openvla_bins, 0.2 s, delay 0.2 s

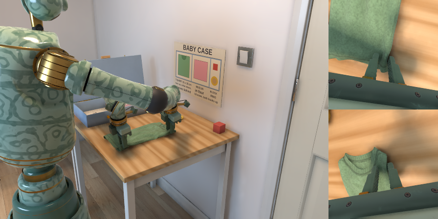R 30 97 1310, 1 79 62, 58 50 -64, 22. L -182 149 1173, 4 81 58, 57 46 -68, 22. Base. Camera 592, 0 -93 -36

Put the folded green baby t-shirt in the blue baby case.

131 128 123 124 131 125 59 131 128 123 123 130 125 60 128 128 128
